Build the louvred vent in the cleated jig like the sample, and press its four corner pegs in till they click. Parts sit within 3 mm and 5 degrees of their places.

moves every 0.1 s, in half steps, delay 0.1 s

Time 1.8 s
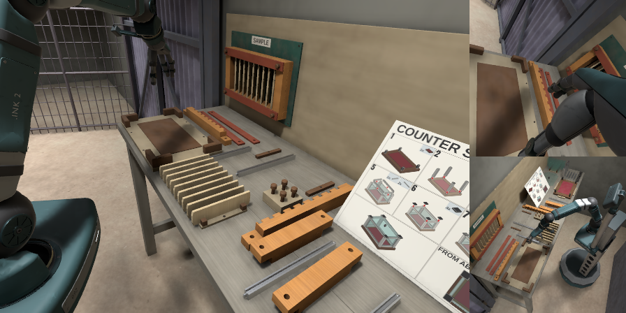C529 R442555475501600500521500598096t515488623i521606624m504606625e419498360

R501458498e500458500
R501460498e500458500
R500458500e500458500
R500456500e500458500
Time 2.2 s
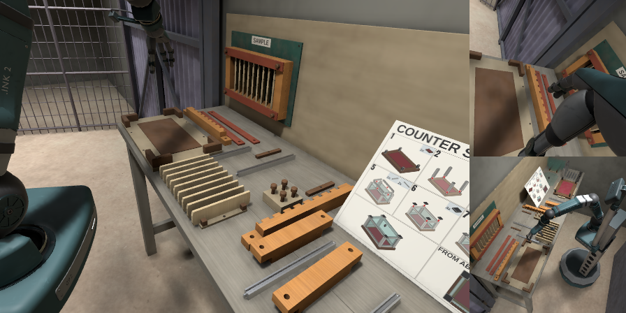C529 R442546475501600500521500598096t515488623i521606624m504606625e419489360

R500458500e500458500
R500460500e500458500
R500456500e500458500
R500456500e500458500
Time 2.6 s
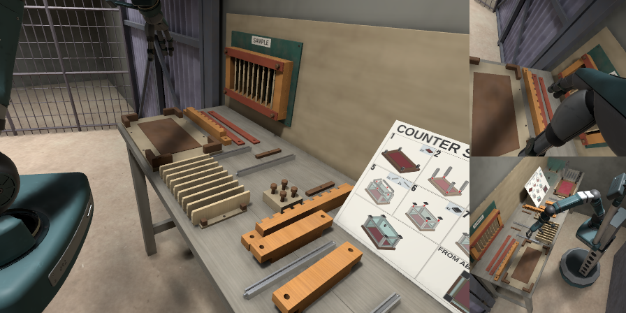C529 R442537475501600500521500598096t515488623i521606624m504606625e419480360

R501458498e500458500
R501460498e500458500
R500458500e500458500
R500460500e500458500
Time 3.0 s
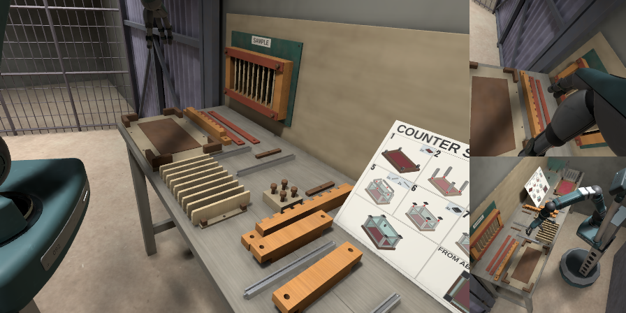C529 R442528475501600500521500598096t515488623i521606624m504606625e419471360

R500456500e500458500
R500458500e500458500
R500456500e500458500
R498458499e500458500
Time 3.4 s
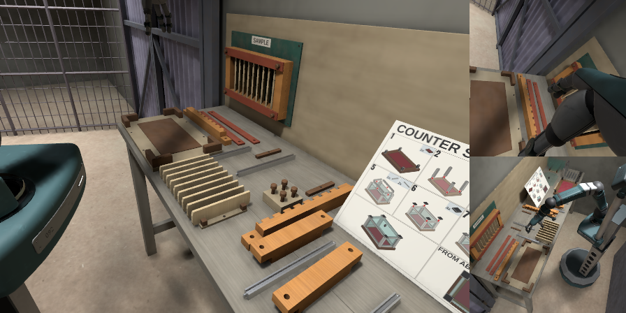C529 R442519475501600500521500598096t515488623i521606624m504606625e419462360

R501456498e500458500
R501460498e500458500
R500460500e500458500
R500460500e500458500
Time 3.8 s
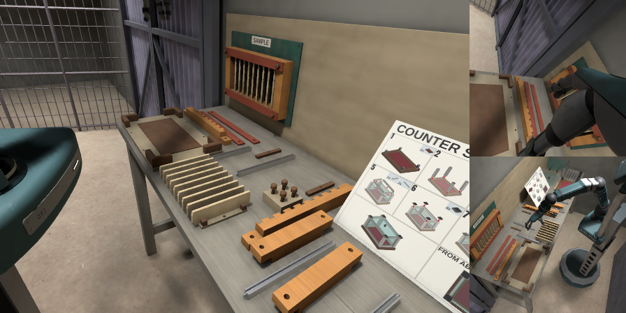C529 R442510475501600500521500598096t515488623i521606624m504606625e419453360

R500456500e500458500
R500456500e500458500
R500458500e500458500
R500460500e500456500
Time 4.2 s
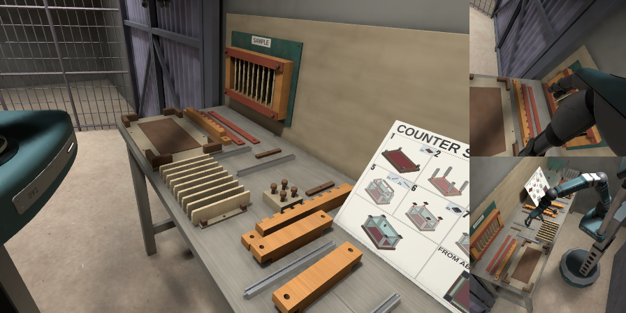C529 R442501475501600500521500598096t515488623i521606624m504606625e419444360

R501456498e500456500
R501454498e500456500
R500456500e500456500
R498460499e500456500
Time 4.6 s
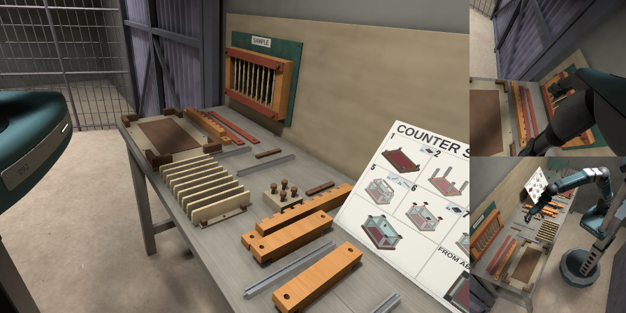C529 R442492475501600500521500598096t515488623i521606624m504606625e419435360

R498466499e500458500
R500472500e500462500
R501478498e500472500
R501486498e500484500
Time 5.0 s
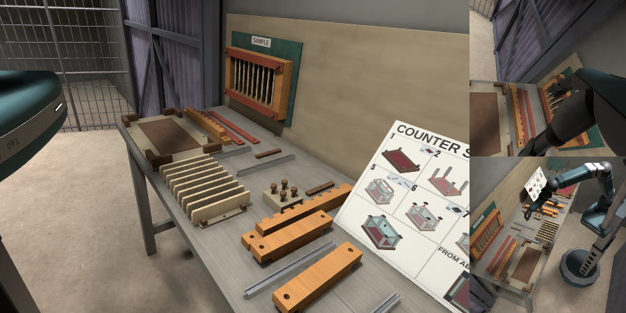C529 R442484475501600500521500598096t515488623i521606624m504606625e419426360

R500490500e500494500
hold
R500498500
hold
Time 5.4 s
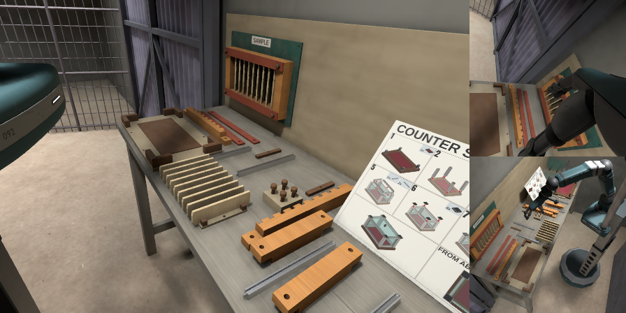C529 R442482475501600500521500598096t515488623i521606624m504606625e419424360

hold
R493516505t500506501i500494501m500493500
R486536513500498500500t500512501i500488501m500488500
R478560520500496500500t500512501i500486501m500488500
R473576526500496500500t500512500i500489500m500488500
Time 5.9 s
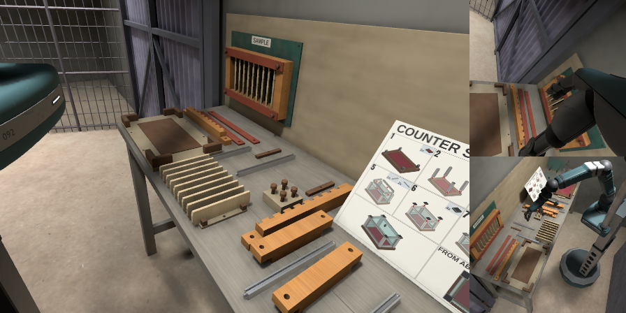C529 R440486476500600500521500598090t515494624i521598626m504600625e419425361

R468588531502496501500t500512500i500489500m500488500
R464592531502494501500t500512500i500489500m500488500
R461596532500494500500t500502500i500499500m500496500
R461594532499494502500t500511499i500495499m500497499
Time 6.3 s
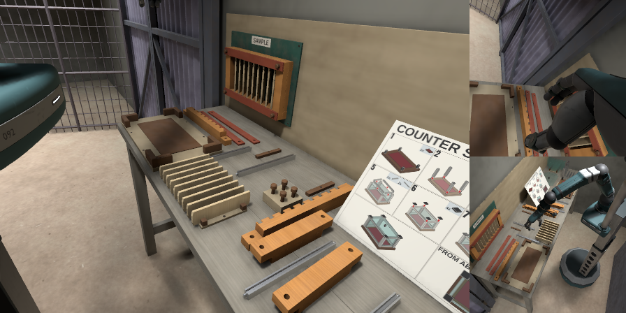C529 R434504482500600500517500599059t515509624i521583626m504584625e419429369

R461594532501496503500t500503500i500496500m500495500
R462594530502496501500t500504500m500495500
R458594528502494501500t500504500i500496500m500499500
R458592528502494501500t501519497i500488498m500495499
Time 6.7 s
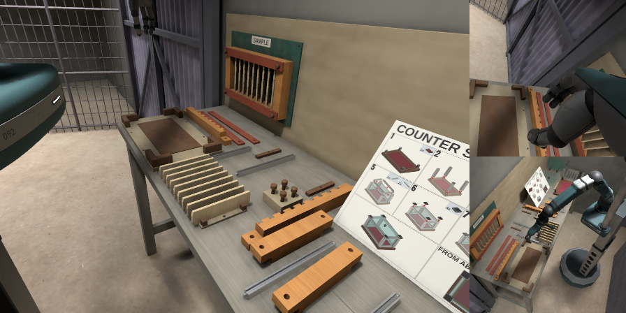C529 R426524489499600500513501599049t515515624i521579626m504579625e417437379

R458594528502494501500t500506500i500495500m500497500
R458594528502494501500t500495500i500503500m500499500
R457594527501496503500
R455592526501496503500
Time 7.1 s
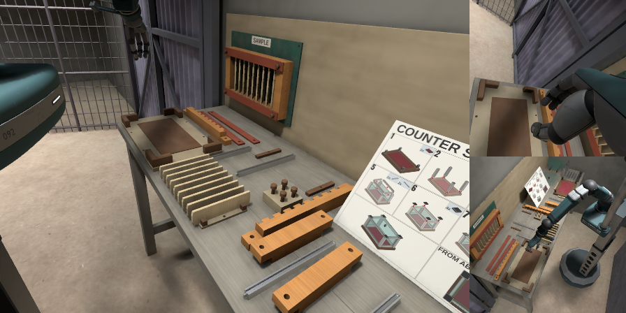C529 R417545495498600500509500600036t515523624i521573625m504576625e415448390

R455592526502494501500
R455592526502494501500
R456592524502494501500
R454592523502494501500
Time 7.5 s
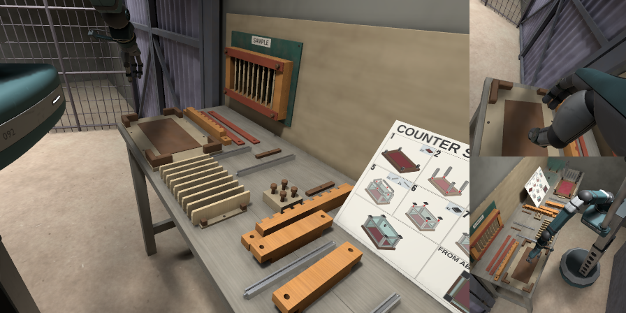C529 R408564501497600500505500600045t515516624i521577625m504577625e411462399

R456586520501496503500
R461576518501496503500
R470556514
R479538510
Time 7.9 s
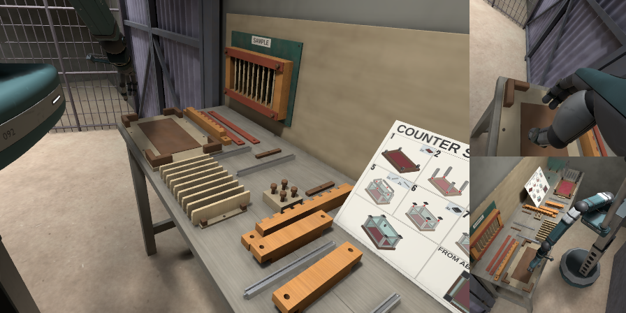C529 R399583506496600500501501600046t515516624i521577625m504577625e407479405

R491518504
hold
hold
hold
hold
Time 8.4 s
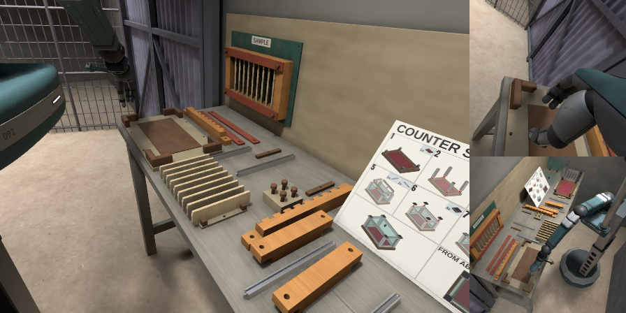C529 R396588507495600500501500600046t515516624i521577625m504577625e406485406

hold
B500500498
B501500492
B503500482
B504500471
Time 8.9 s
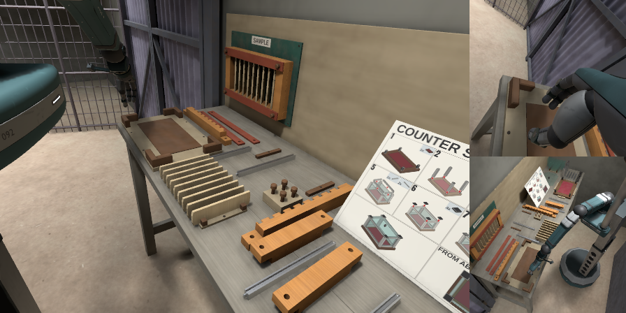C529 R399588507495600500502500600046t515516624i521577625m504577625e407485406

R503500499 B506500461
R503500499 B507500453
B508500446
R503500499 B509499438
